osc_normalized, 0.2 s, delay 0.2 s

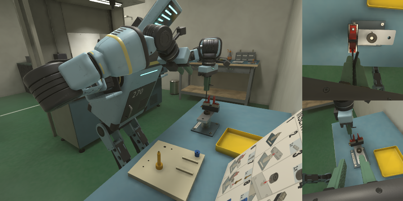R 410 -117 326, 17 78 -61, 99 -16 7, 28. L 448 106 202, 0 2 -100, -28 -96 -2, 3. Base. Camera 625 -714 434, -51 79 -34, 85 53 -4

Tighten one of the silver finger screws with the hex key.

[0.000, 0.000, 0.000, 0.000, 0.000, 0.000, 0.49, 0.001, 0.002, 0.000, 0.000, -0.006, -0.281, 1.00, 0.000, 0.000, 0.000]
